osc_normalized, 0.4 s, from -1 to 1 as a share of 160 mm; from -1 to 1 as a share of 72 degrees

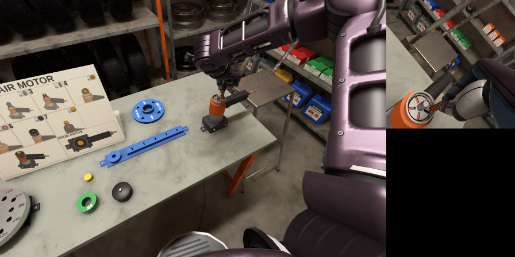R 538 -252 208, 3 -5 -100, 44 -90 6, 0, tips 12 31 104, 14 43 105, 6 37 56, -8 34 50, -18 34 45. Base. Camera 123 -23 581, 59 -17 -79, -28 -96 0

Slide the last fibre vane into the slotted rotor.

[0.003, 0.003, -0.056, 0.000, 0.000, -0.007, 0.99, 0.008, 0.002, 0.000, 0.000, 0.000, 0.000, 0.000, 0.000, 0.000, 0.000, 0.006, -0.006, 0.000, 0.000, 0.000, 0.000, 0.000, 0.000]
